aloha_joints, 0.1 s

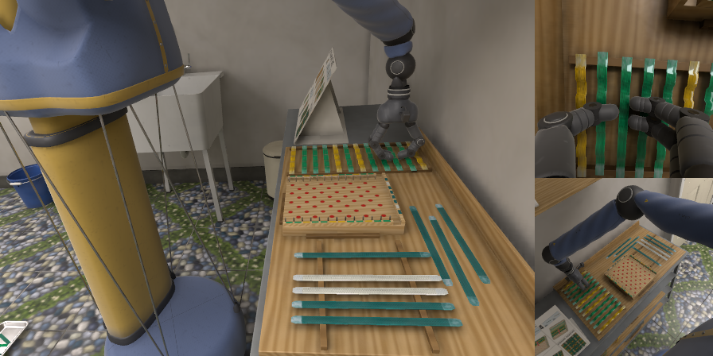R joints 88 -15 -121 61 -68 9 -26, 778 249 23, 2 -11 -99, -97 -25 1, 14, tips 0 -19 159, 15 17 160, -15 17 160. Torso joints 824. Base. Camera 797 -789 499, -34 82 -46, 94 34 -9
[1.531, -0.253, -2.112, 1.073, -1.185, 0.160, -0.451, 0.09, 0.000, -0.019, 0.159, 0.015, 0.017, 0.160, -0.015, 0.017, 0.160, 0.824, 0.000, 0.000, 0.000]

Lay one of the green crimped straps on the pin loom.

[1.532, -0.252, -2.111, 1.076, -1.184, 0.159, -0.449, 0.08, 0.000, -0.017, 0.159, 0.015, 0.015, 0.160, -0.015, 0.015, 0.160, 0.825, 0.000, 0.000, 0.000]
